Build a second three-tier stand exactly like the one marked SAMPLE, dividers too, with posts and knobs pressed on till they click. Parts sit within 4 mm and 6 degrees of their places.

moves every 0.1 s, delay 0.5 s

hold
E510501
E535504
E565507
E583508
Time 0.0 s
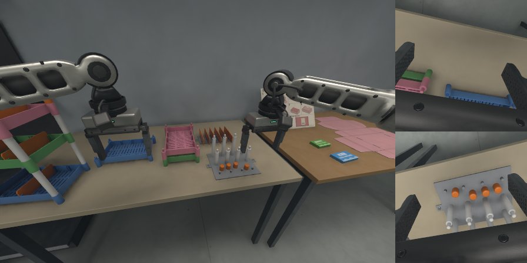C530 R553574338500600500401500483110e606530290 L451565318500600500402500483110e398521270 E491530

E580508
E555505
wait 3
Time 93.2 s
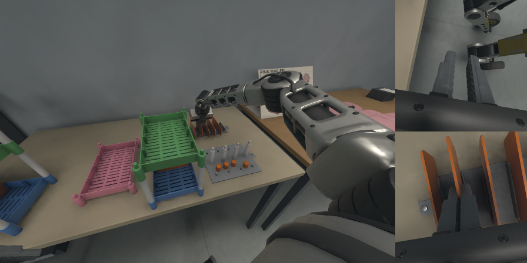C538 R501608402488588545596500527002e554535329 L430585256555582515527500404016e381539177 E470537

R490480490500482500500
R489483489500481500500
R489484489500481500500
R488483488500482500500
R486482487500482500500
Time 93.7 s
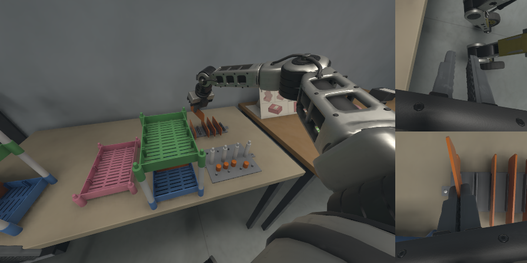C538 R497585398476588541586500551002e562526328 L430585256555582515527500404016e381539178 E470537

R484480485500482500500
R483478483499482500500
R481476481499481500500e492491499
R478474479500481500500e488489500
R476473477500482500500
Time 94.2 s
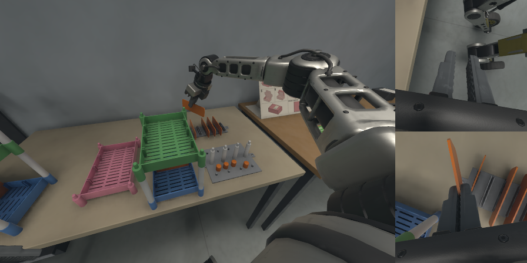C538 R491575392464588530564500577002e564524327 L430585256555582515527500404016e381539177 E470537

R476474474500482500500
R478478471500482500500
R481484468500481500500
R484491465500481500500
R488500460499482500500
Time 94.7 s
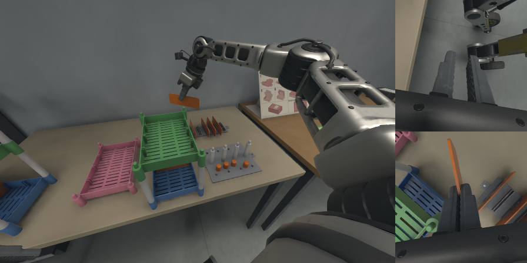C538 R480562382456588516533500594002e560520327 L430585256555582515527500404016e381539177 E470537

R492507458499482500500
R495511460500483500500
R496513465500486500500
R497513475499490500500e504502500
R499511485499494500500
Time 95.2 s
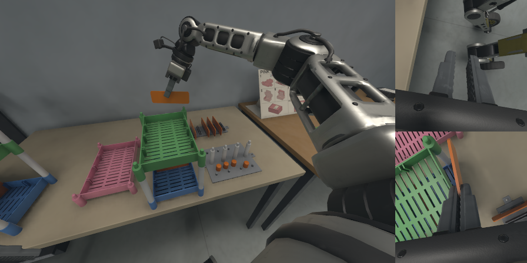C538 R470553364453588500498499600002e556517327 L430585256555582515527500404016e381539177 E470537

R500507493
hold
hold
hold
R500499500
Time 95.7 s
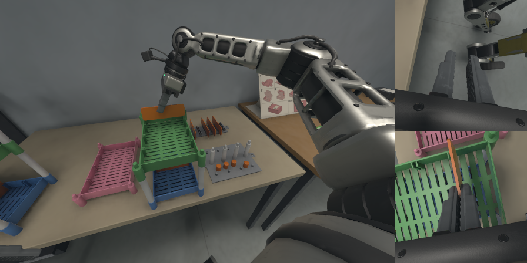C538 R467559346455588487473500596002e559519327 L430585256555582515527500404016e381539178 E470537

R500498500
R500501500
R500505500500499500500
R500508500
R500508500
R501505500
hold
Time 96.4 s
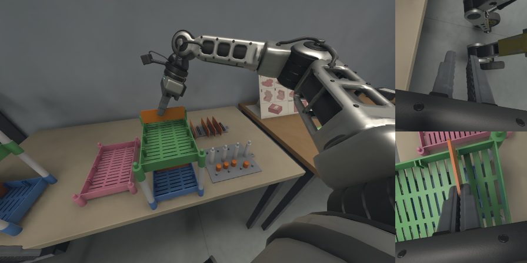C538 R468560345455588487472500596002e559520327 L430585256555582515527500404016e381539177 E470537

hold
R499500500
R499501500
R500506500
R500510500
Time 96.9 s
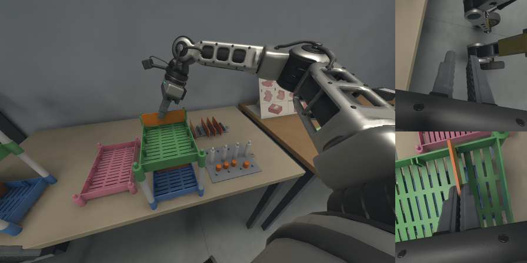C538 R468564345455588486471500596002e560521327 L430585256555582515527500404016e381539177 E470537

R500512500
R500511500500500500512
R500507500
hold
hold
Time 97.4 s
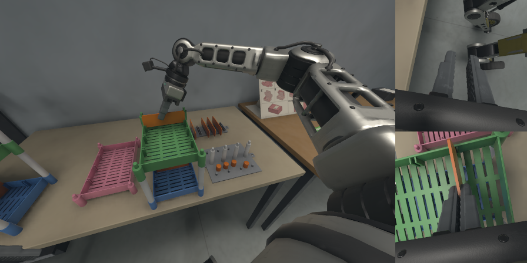C538 R468565345455588486471500596002e560522327 L430585256555582515527500404016e381539178 E470537

R500498500
R500489500
R502478501500501500500
R509474506500505501500
R519477513500509501500
